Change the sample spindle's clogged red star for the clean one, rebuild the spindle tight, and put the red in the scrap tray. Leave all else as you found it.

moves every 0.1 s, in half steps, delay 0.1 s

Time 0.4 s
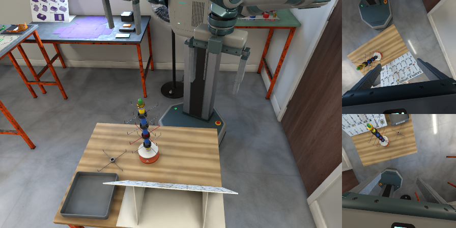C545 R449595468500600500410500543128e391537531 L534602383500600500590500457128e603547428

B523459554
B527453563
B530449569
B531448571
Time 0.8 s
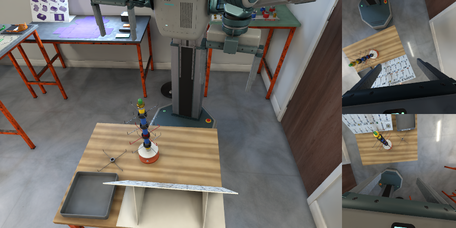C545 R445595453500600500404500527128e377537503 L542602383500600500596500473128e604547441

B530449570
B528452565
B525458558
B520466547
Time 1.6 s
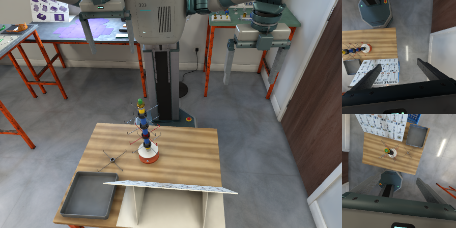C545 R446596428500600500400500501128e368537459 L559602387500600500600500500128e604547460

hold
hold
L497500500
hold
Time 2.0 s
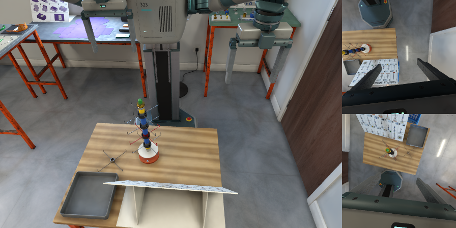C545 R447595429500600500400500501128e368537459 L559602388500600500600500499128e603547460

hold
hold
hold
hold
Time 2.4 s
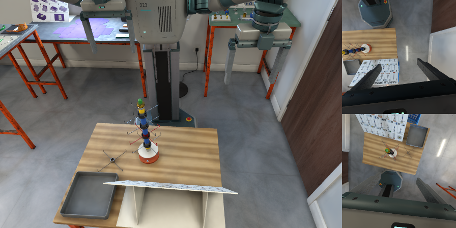C545 R447595429500600500400500501128e368537459 L559602388500600500600500499128e603547460

hold
hold
R500496503 L500496503
R500488503e502492496 L498486504e495492494
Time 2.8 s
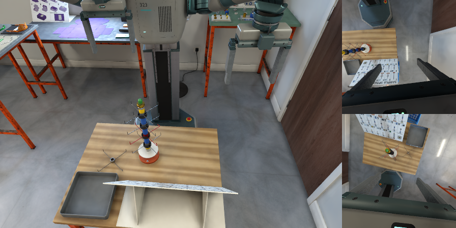C545 R447595429500600500400500501128e368537459 L559602387500600500600500499128e603547460

R500474503e502478496 L500472503e495478494
R498458504e500462497 L498458504e495460494
R498444504e503452498 L500444503e493450495
R498432504e504446499 L498432504e491444495
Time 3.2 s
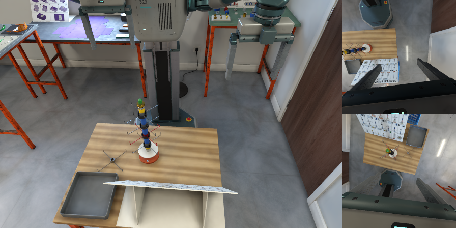C545 R447589429500600500400500501128e368531459 L559596388500600500600500499128e603541460

R500438503e503448498 L498436504e492448493
R500442503e503450498 L498440504e493448495
R500446503e502452496 L500446503e493450495
R498450501e502452496 L498450501e495452494
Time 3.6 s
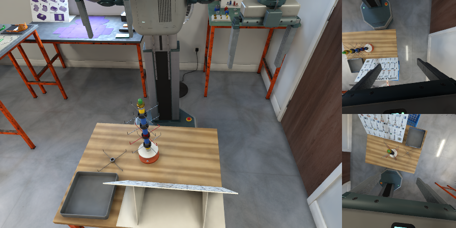C545 R447579429500600500400500501128e368521459 L559585388500600500600500499128e603531460

R500448503e502450496 L498446501e495450494
R498446504e502450496 L500444503e495448494
R498442504e502448496 L500442503e493448495
R498444504e502450496 L500444503e493448495
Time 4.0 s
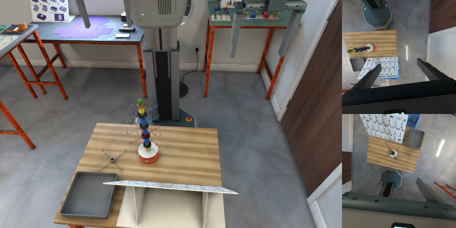C545 R447568429500600500400500501128e368512459 L559575387500600500600500499128e603522460

R500446503e502450496 L498446504e495450494
R500454503e501452494 L498454504e495452494
R498466501e501462494 L498466504e498462494
L500480503
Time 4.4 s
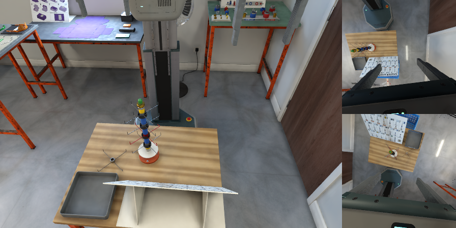C545 R447561429500600500400500501128e368503459 L559568388500600500600500499128e603513460

hold
hold
R500500500
R506514495500504500500
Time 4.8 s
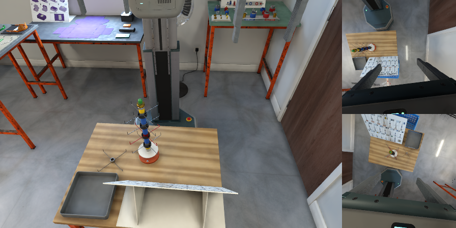C545 R447561428500600500400500501128e368502459 L559568387500600500600500499128e604512460

R514536486500506500500
R523562474500510500500
R530582463500514500500
R536594458500516500500e536542456
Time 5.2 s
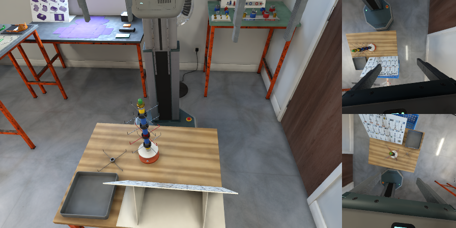C545 R451572423500600501400500508128e371507454 L559567388500600500600500499128e604512460

R539600456499518498500e542540456
R539600456497518500500e543546455
R538600454497518500500e545554454
R538602454497518500500e546556455
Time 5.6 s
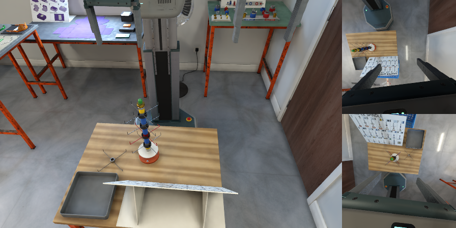C545 R457588416500600501401499517128e379514447 L559567387500600500600500499128e604512460

R538602454499518498500
R538600454499516498500
R536596456499516498500
R531584462497514500500
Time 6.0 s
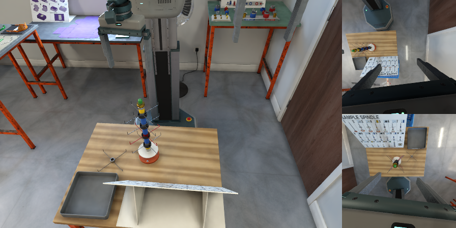C545 R464606408500600501404499527128e387524440 L559567387500600500600500499128e604512460

R523566471497512500500
R513538484
R505516493
hold
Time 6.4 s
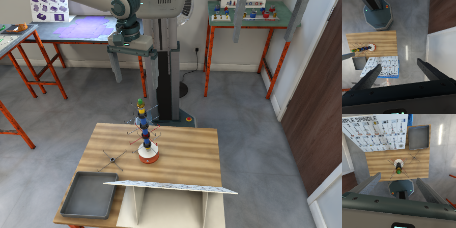C545 R468615404500600500405500532128e391530437 L560567387500600500600500499128e604512460

hold
L497498502
hold
hold
hold
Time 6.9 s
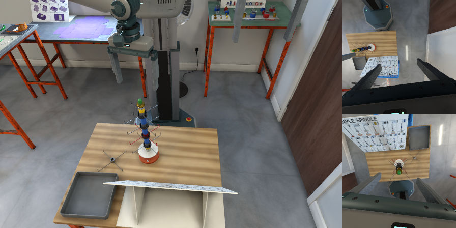C545 R468615404500600500405500532128e391530437 L559568387500600500600500499128e604512460

R497496505
hold
R497496505
hold
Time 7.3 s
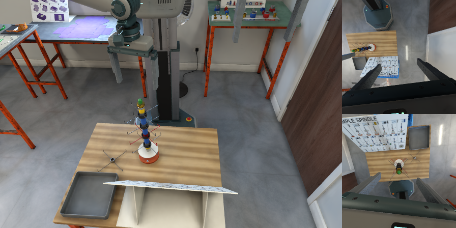C545 R468614404500600500405500532128e391529437 L559567388500600500600500499128e604512460

hold
R497512502500500500460
R497528502500500500460
R497548502500500500460e507528492
R498562501500500500460e508534491
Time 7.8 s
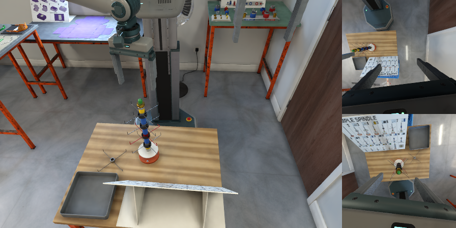C545 R467617404500600500405500532088e391532437 L559567388500600500600500499128e604512460

R498572501500500500460e510542490
R498574501500500500485e510546490
R498564501
R497550502
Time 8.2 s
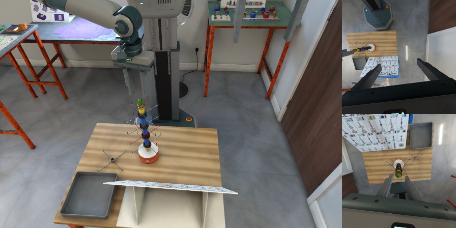C545 R468630404499600500405499532044e393538435 L559568387500600500600500499128e604512460

R497530502
hold
R500500503499500498500
R500498503499500498460
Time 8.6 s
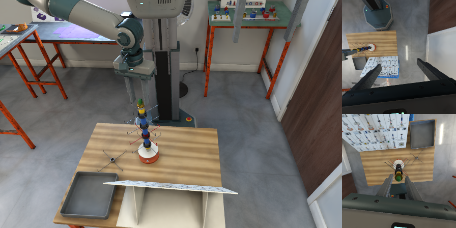C545 R467635404500600500405500532044e393541435 L559567387500600500600500499128e604512460

R500498503499500498460
R497498502500500500460
R497498502500500500485
hold
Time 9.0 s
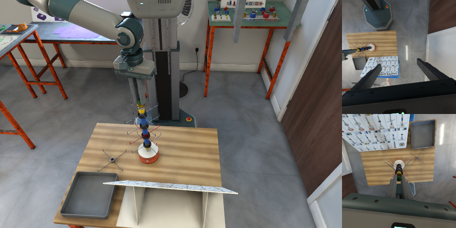C545 R468635404500600500405500532015e393541435 L559567387500600500600500499128e604512460

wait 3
R497474502
R495452504
R485442510500504500500
R471454518500506500500
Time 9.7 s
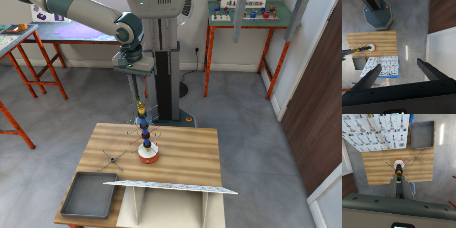C545 R466628404500600500406500533015e391537436 L559567387500600500600500499128e604512460

R448474531500512500500
R424490540500516500500
R403504552502520499500e410494538
R389510560502522499500
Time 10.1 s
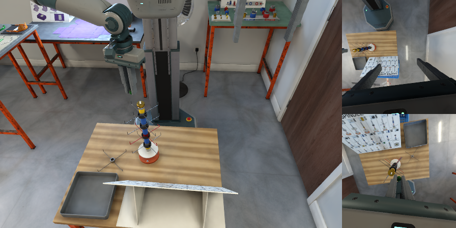C545 R456627410500600499409500541015e379535440 L560568387500600500600500499128e604512460

R382514564501524502500
R382518567501526502500
R385528564501528502500
R391542562501530502500e409522562
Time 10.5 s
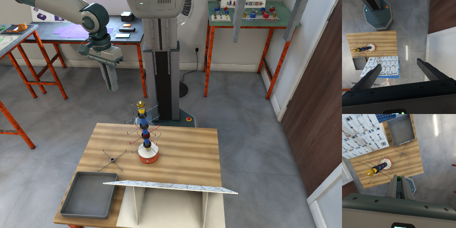C545 R433631421500600499417501556015e360536451 L559567388500600500600500499128e604512460

R401562556501532502500
R413580549500532500500
R432600539500532500500
R448614528500532500500
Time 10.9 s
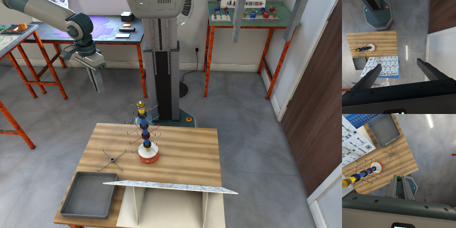C545 R419646429500600500429500571015e348543460 L559567388500600500600500499128e604512460

R469624519500530500500e493572501
R485628510500528500500e510574490 Le493500495
R494630505500526500500e517574483
R498632504500526500500
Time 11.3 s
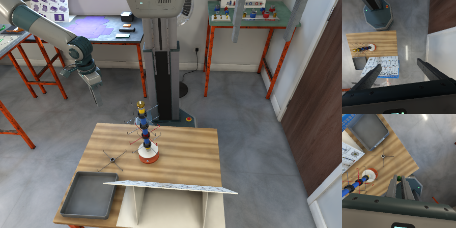C545 R416665430500600501441499581015e348556459 L559568387500600500600500499128e603512460

R500630503497526500500
R500630503497526500500
R501630504497524500500
R501630502497524500500e537588491
